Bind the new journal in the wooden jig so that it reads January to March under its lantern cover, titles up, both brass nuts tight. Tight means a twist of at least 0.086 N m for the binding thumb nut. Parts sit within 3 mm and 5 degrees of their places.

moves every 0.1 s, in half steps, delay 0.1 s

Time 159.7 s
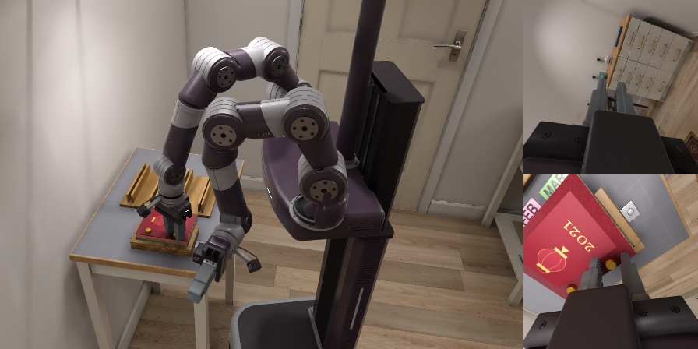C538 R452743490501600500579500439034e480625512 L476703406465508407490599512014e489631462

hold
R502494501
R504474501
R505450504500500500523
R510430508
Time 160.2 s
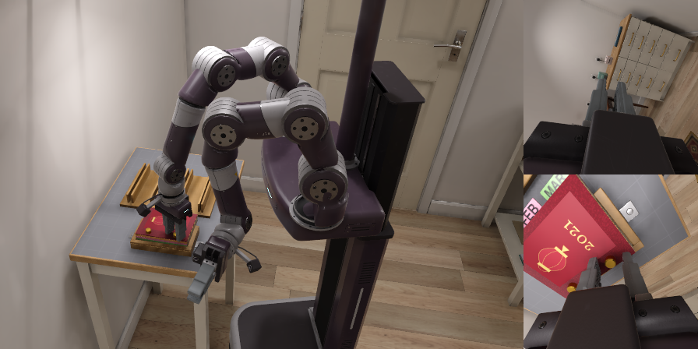C538 R453740490501600500579500439035e482621513 L475703406465508407490599512014e489631462

R516420515
R521424517500500500500
R521434517
R518446516
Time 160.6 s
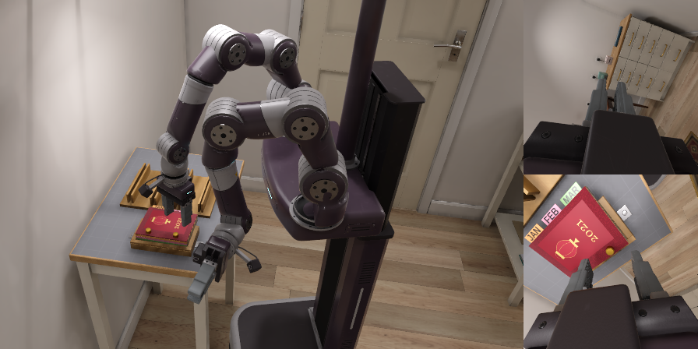C538 R456724492500600500579500439057e489609519 L476703406465507406490599512014e489631462

R515456512
R512468509
R509478506
R505488504
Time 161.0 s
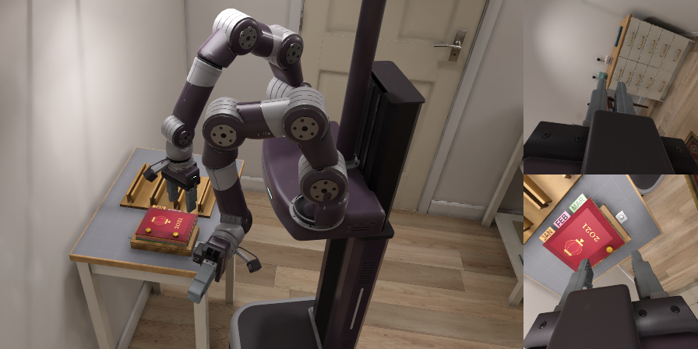C538 R458716494500600500579500439057e492604522 L475703406465508406490599512014e489631462

hold
hold
hold
hold
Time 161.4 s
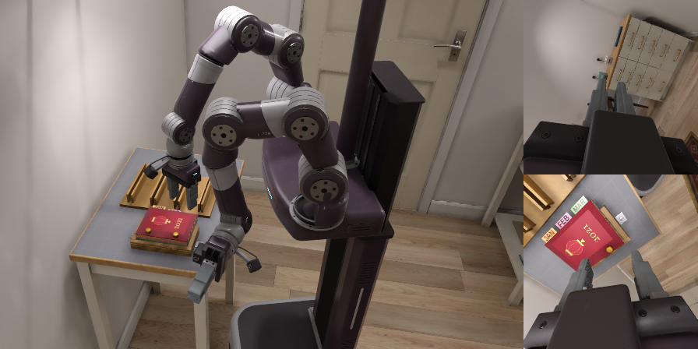C538 R458715495501600500579500439057e492604522 L475703406465508407490599512014e489631462

hold
hold
hold
hold
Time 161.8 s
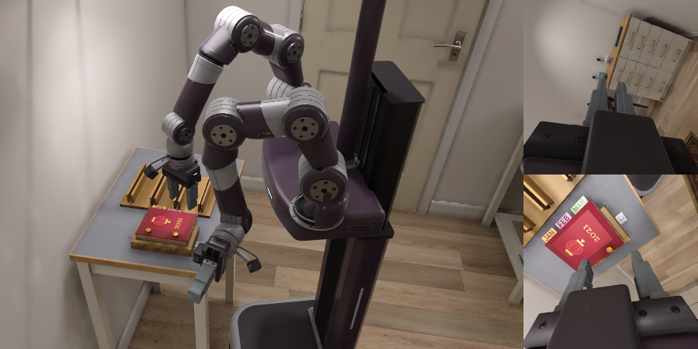C538 R458715495501600500579500439057e493604522 L476703406465508407490599512014e489631462

hold
hold
hold
hold
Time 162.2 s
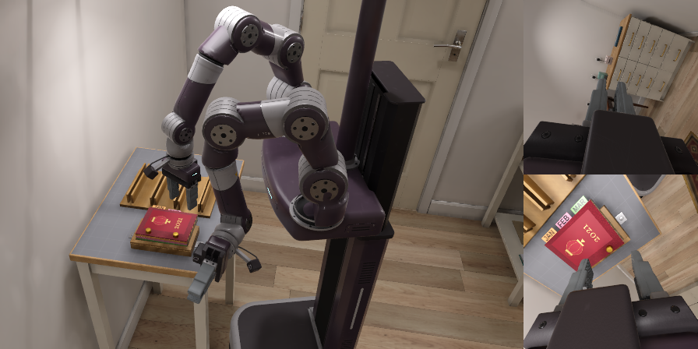C538 R458715495501600500579500439057e492604522 L475703406465508407490599512014e489631462

done
